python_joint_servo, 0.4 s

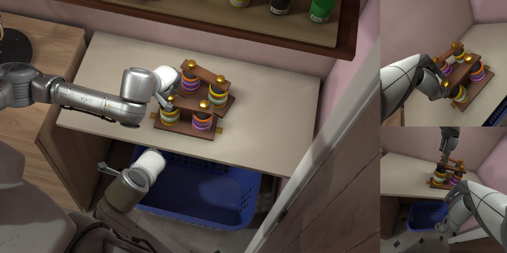R joints 12 32 -68 141 -15 -99 90, 384 -82 103, 6 25 -97, 98 -21 0, 44, tips 12 9 134, 16 92 135, 7 47 80, -11 43 71. L joints 50 18 -65 105 16 -93 76, 602 -55 148, 2 0 -100, -100 9 -2, 9, tips 16 -32 134, 17 -68 135, 7 -47 74, -11 -43 65. Torso joints 862. Base. Camera 13 -385 1287, 41 18 -89, 44 -90 2
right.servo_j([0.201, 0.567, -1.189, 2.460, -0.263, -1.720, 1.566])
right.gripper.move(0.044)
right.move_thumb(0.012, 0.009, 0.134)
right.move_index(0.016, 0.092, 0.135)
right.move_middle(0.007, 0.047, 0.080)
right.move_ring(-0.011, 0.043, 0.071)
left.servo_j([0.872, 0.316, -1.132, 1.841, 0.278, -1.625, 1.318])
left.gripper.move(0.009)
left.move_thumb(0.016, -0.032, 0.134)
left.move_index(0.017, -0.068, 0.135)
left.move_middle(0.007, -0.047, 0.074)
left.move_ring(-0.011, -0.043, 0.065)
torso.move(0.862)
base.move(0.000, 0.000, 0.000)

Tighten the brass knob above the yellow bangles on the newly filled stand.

right.servo_j([0.202, 0.567, -1.187, 2.459, -0.261, -1.720, 1.566])
right.move_thumb(0.012, 0.010, 0.134)
left.servo_j([0.891, 0.422, -1.137, 1.887, 0.420, -1.381, 1.050])
left.gripper.move(0.000)
left.move_thumb(0.021, -0.075, 0.112)
left.move_index(0.025, -0.028, 0.112)
left.move_middle(0.007, -0.047, 0.069)
left.move_ring(-0.011, -0.045, 0.061)
